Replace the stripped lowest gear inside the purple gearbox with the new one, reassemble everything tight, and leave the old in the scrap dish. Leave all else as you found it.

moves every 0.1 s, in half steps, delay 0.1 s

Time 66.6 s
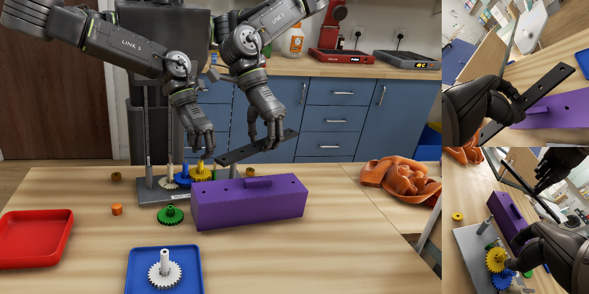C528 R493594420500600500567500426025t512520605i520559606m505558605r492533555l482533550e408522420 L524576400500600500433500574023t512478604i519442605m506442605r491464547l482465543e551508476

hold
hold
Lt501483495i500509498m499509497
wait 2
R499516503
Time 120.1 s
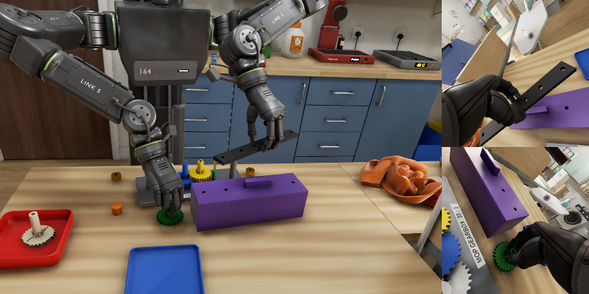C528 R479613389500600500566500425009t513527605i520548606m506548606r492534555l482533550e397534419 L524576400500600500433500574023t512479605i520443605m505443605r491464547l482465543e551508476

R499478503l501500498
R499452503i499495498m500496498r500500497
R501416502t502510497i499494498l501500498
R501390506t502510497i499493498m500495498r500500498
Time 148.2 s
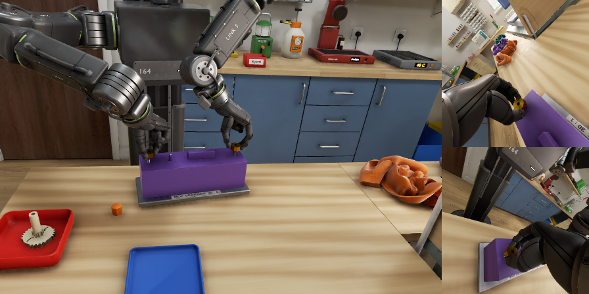C528 R464591410501600500541500591017t512524604i519555605m505552605r491536547l482535543e392533420 L513592426500600500401500487016t512475604i519445605m505448605r491464547l482465543e526499468

R502514503
R502510503501508502500t501511497m500495499 L501508502500508500500
R502504503499546503500i500494498m500496499e472492507 L501502502500546500500
R499502503499590503500t501512496m500495498 L502502503502590499500t503485495e534486524
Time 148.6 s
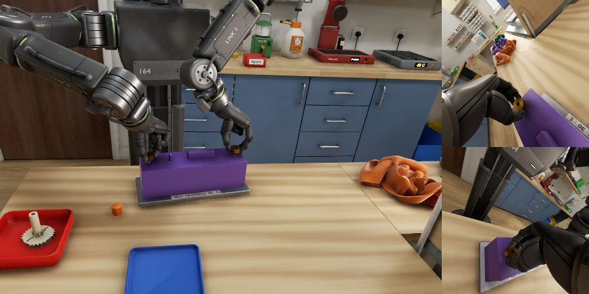C528 R464593410500600500543500590017t512524604i519554605m506552605r491536547l482535543e392534420 L513593426500600500401500489016t512475604i520445605m505448605r491464547l482465543e526500467

R499502503498626501500t501512497 L502502503502626499500t503484495e581500537
R499502503499642498500 L499502503500642500500t503483495m500505498e607510548
R500502504499642498500t504516495i498494498m499493497 L499502503501642502500t502482494i499510497e635534557
R502502503501636497500t505518494i498492498m499492497 L497502504499636503500e650560567
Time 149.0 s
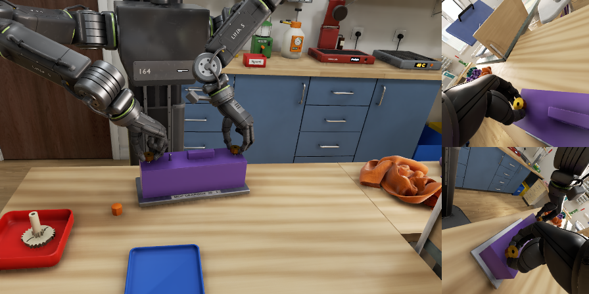C528 R464593410498600499590502544016t510524604i520553605m506552605r491536547l482535543e381529423 L514593426500600501415500553015t513475604i520445605m505449605r491464547l482465543e536499472

R503500505500618496500t506519494m499492497 L497502504498618501500e642576569
R501500506500594496500t506521493i499492498m499492497e552372535 L499502503498596501500t502484494i498512496m500507497e616576563
R499500507501574497500t506521493m500494498e547408526 L499502503498578501500e589568556
R498500508501564497500t506520494i499495498m500495498e517470509 L497502504498568501500i498513496m500509496e572562551
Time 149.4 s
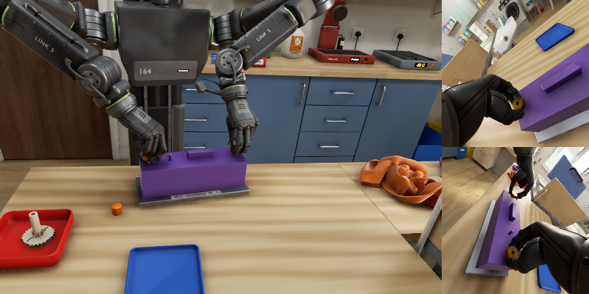C528 R464594410499600499598501482016t509523604i520552604m505550604r491536547l482535543e380511429 L514593426500600501463500593015t512474604i520444605m504447605r491464547l482465543e558508482

R499500507501560497500t505515496i499496499m500496499e484524493 L497502504498562501500t502485495i499511497m500507497e560556546
R498498505500546496500t503505499i500498499m500498499e473544488 L497498504498546501500t501494498i500504499m500502499e542546534
R497496504t501499500i500499500m500499499e475540491 L498496501t501500500i500499500m500499500e525534520
R497498504499512498500t502498500i500501500m500500499e483530494 L498500501t500501500i500498500m500499500e514526508
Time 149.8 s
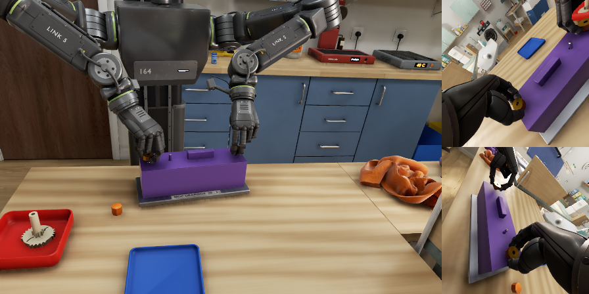C528 R464593410500600500588500453017t508523604i520553605m505552605r491536547l482535543e380509430 L514593426500600500493500600016t511475604i520444605m504447605r491464547l482465543e568517490

R497502504t502498500i500502500m500500499 L498502501500504500500t500501500i500498500m500498500e506524499
Rt501497500i500502500m500501500 Lt500502500i500498500m500498500e506520499
Rt501495500i500505500m500505500r500500501l500500501 L498502501t500506500i500495500m500494500r500500501l500500501
Rt502496500i500506500m500508500r500498503l500500502 Lt501506500i500496500m501494500r500501504l500501503
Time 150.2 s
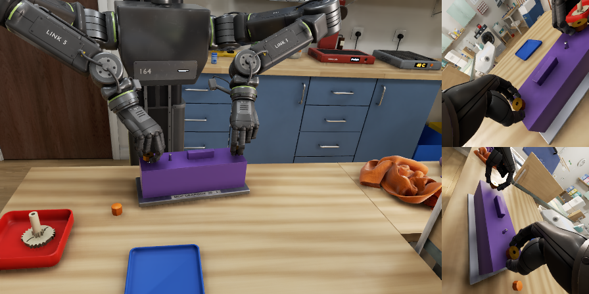C528 R464594411500600500587500451023t509520604i520555605m505555605r491536547l482535543e378513429 L514594426500600500496500600021t511477604i520441605m504444605r491464547l482465543e570521491

Rt503498500m500507500r500499503l500499502 Li500499500r500501503
Rm500503500r500499505l501498504e501508497 Lr500502505l500501503
Ri500501500l500499503 Lr500500503
Rr500500503l500500503 Lr500499503l501502503
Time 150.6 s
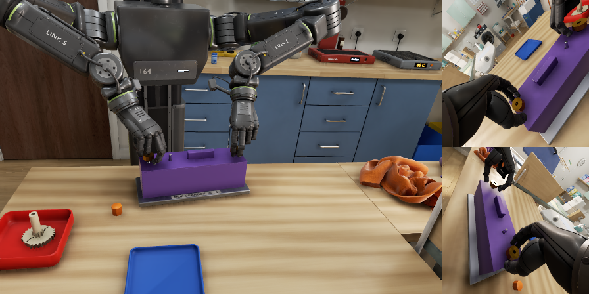C528 R464594411500600500587500451032t512517604i520561605m505562605r492535552l482533547e378514429 L514594426500600500497500600030t512482604i520439605m505439605r492466552l481466546e570522491

Rl500500502 Lt500501501r500500502
Rt501500501i500501501r500500502 Li500499501l501501502
Li500499500
Rl501500501 Lr500500501l500500501
Rr500499501
Lr500501501
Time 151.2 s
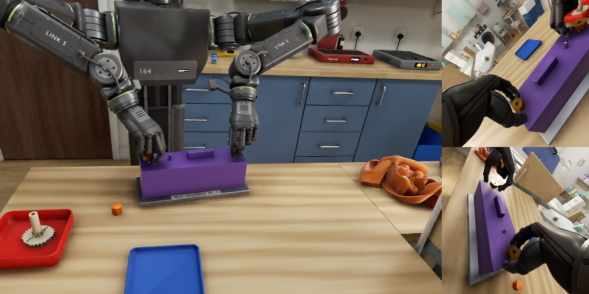C528 R464594411500600500587500451032t513517605i520562606m505562605r492534556l482533550e377514429 L514594426500600500496500600032t512483605i520438605m505439605r492466555l482468550e570522491

hold
hold
L498498501
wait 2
L500498488
R499498503e496510497 L501498477
Re496512497 L509500475
L517500481
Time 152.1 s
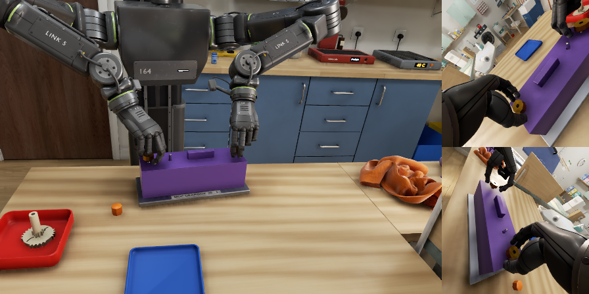C528 R464594411500600500587500451032t513517605i520562606m505562605r492534556l482533550e377515429 L514594424500600500496500600032t512483605i520438605m505439605r492467556l482468550e570521490

L521500484
R503500501 L518498483t500493499
R513500495e509510492 L509498475t500491499
R524500489e517518486 L498498469t501489498
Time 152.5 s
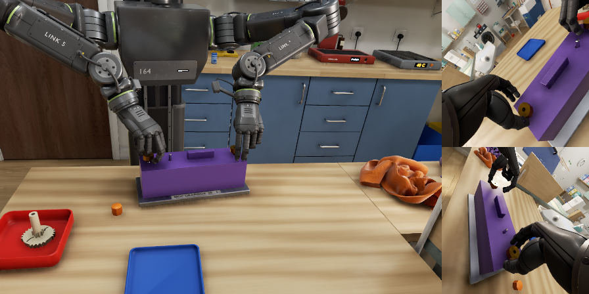C528 R464594411500600500587500451032t513517605i520562606m505562605r492534556l482533550e377516429 L517594421500600500496500600038t512490605i520438605m505439605r492467556l482468550e570522490

R527500494e516524484 L485498469t502489498
R524498505e517522486 L476498477t504490499
R522498511t500506499 L470498492t506493500
R523498508t500509499 L469500506t506498500
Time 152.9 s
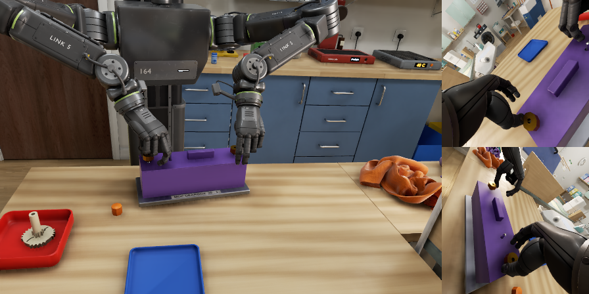C528 R467594410500600500587500450040t512510605i520562606m505562605r492534556l482533550e379519427 L516594417500600500497500600028t509479603i520438605m505439605r492467556l482468550e568522487

R526498497t500511499 L475500521t504502501
R528498484t500513498 L483500530t500505501
R522498474t499514498 L494500531t499507501e505496509
R512498468t496512498 L504502528t497509501
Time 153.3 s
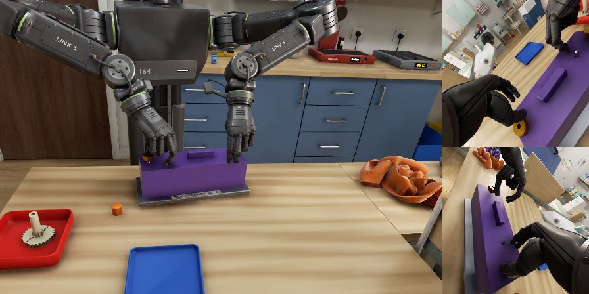C528 R471594410500600500587500450037t516512605i520562606m505562605r492534556l482533550e382519425 L511594418500600500497500600024t516475603i520438605m505439605r492467555l482468550e566521485

R495500471t494507499 L515502522t496511502
R482500480t494502500e480514502 L523500517t494512501
R473498492t499496501e466522505 L529500511t492510501
R470498503t501493501 L534500504t490507500
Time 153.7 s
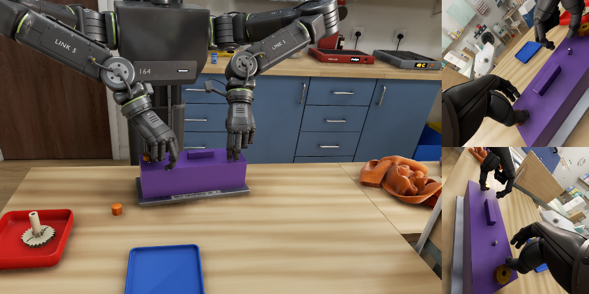C528 R471594405500600500587500450025t512525603i520562606m505562605r492534556l482533550e383520425 L512594422500600500496500600031t519482605i520438605m505439605r492467555l482468550e568521488

R472500511t502492501 L531500494t489501500
R479502519t502489502 L522498485t491496499
R487502526t503486502 L506498478t498494499
R495500532t504485502 L494496473t503494500
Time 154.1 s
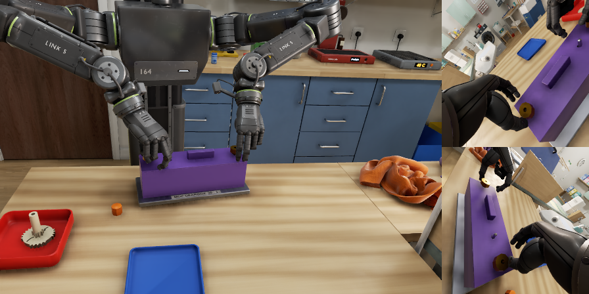C528 R467593405500600500587500451023t510526603i520562606m505562605r492534556l482533550e377522426 L517594421500600500496500600038t508489605i520438605m505439605r492467556l482468550e570522490

R505500534t508485502 L484498475t505496500
R514498533t511491501 L478496481t506495500
R522498522t511499501 L473498492t508495500
R525500511t507504500 L471498505t510497501
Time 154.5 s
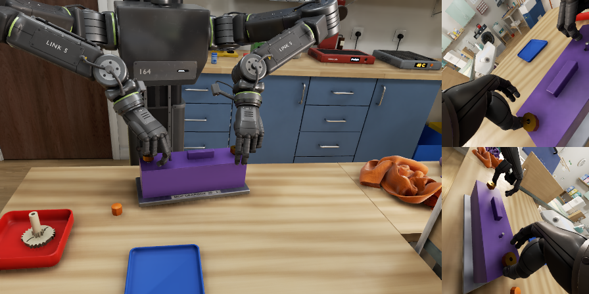C528 R467594409500600500587500451042t511507605i520562606m505562605r492534556l482533550e377523426 L516594417500600500497500600033t506484604i520438605m505439605r492467555l482468550e568522487

R523500496t501506500 L471500518t510500501e492494491
R522500485t497507500 L476500530t509504501e496494497
R515498478t495506500 L487502535t506507501
R508498473t494507499 L502502531t502509501
